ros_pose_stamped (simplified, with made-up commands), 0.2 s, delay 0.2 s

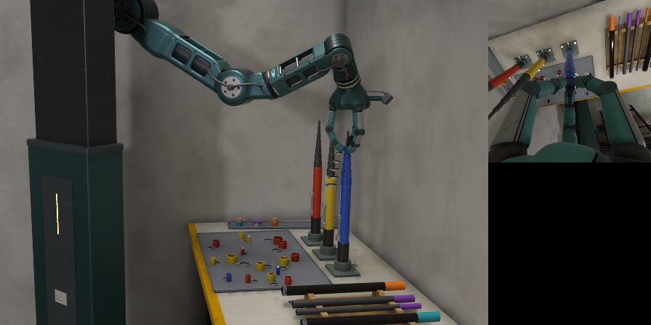R 310 -515 327, 0 0 -100, -100 -3 0, 13, tips 0 -14 152, 13 8 152, -14 8 152. Base. Camera -1062 -1232 548, 79 59 -17, 61 -80 1
pose: {position: {x: 0.3102, y: -0.5149, z: 0.3267}, orientation: {x: -0.717, y: 0.697, z: 0.000, w: 0.001}}
gripper: {position: 0.0135}
thumb: {thumb_x: 0.0000, thumb_y: -0.0142, thumb_z: 0.1521}
index: {index_x: 0.0133, index_y: 0.0077, index_z: 0.1520}
middle: {middle_x: -0.0136, middle_y: 0.0078, middle_z: 0.1523}
base: {forward: 0.0000, left: 0.0000, turn_left: 0.000}

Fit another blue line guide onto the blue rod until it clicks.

pose: {position: {x: 0.3102, y: -0.5151, z: 0.3392}, orientation: {x: -0.717, y: 0.697, z: -0.001, w: 0.001}}
gripper: {position: 0.0208}
thumb: {thumb_x: 0.0000, thumb_y: -0.0175, thumb_z: 0.1518}
index: {index_x: 0.0171, index_y: 0.0102, index_z: 0.1519}
middle: {middle_x: -0.0172, middle_y: 0.0102, middle_z: 0.1522}
